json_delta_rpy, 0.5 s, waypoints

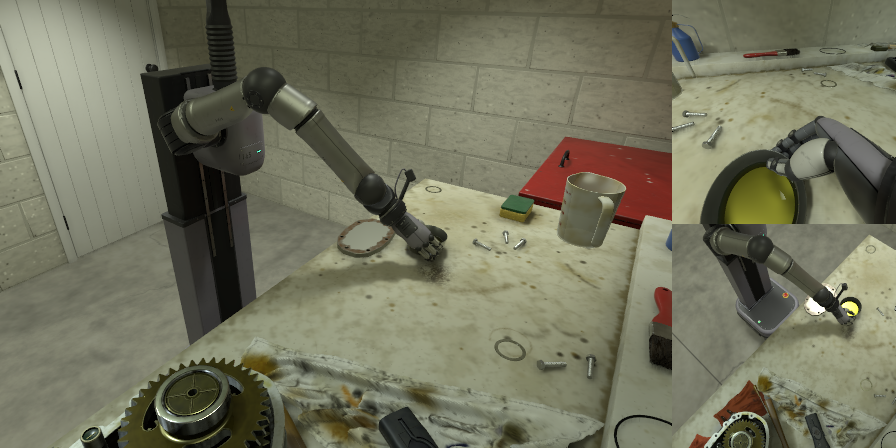R 662 26 29, 30 66 -69, 83 -54 -16, 2, tips 13 30 105, 18 46 106, 3 45 106, -10 48 102. Camera 957 -776 526, -51 72 -47, 81 58 0

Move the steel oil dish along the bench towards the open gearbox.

{"arm": {"position": {"x": -7.0, "y": -41.8, "z": 30.0}, "rotation": {"roll": 0.0, "pitch": 0.1, "yaw": -5.2}, "grip": 0.01, "thumb": {"thumb_x": 4.4, "thumb_y": 34.7, "thumb_z": -19.5}, "index": {"index_x": -1.1, "index_y": -18.8, "index_z": -10.9}, "middle": {"middle_x": 0.9, "middle_y": -9.7, "middle_z": -6.6}, "ring": {"ring_x": 0.4, "ring_y": -9.3, "ring_z": -0.8}}}
